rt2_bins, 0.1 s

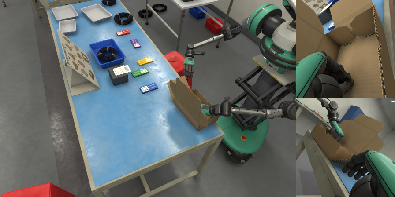R 478 -254 786, 30 52 -80, 41 68 60, 46, tips 15 16 124, 21 78 125, 4 78 125, -13 78 122, -27 80 109. L 603 54 766, 9 -15 -99, -54 83 -17, 0, tips 15 -47 122, 22 -50 125, 4 -47 123, -13 -51 122, -28 -53 109. Base. Camera 1191 617 1794, -26 -59 -76, -92 39 1

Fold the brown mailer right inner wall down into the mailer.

0 128 128 128 128 128 128 132 128 128 128 128 128 128 128 128 128 128 128 128 128 128 128 128 128 128 128 128 128 255 128 128 128 128 128 128 128 128 128 128 128 128 128 128 128 128 128 128
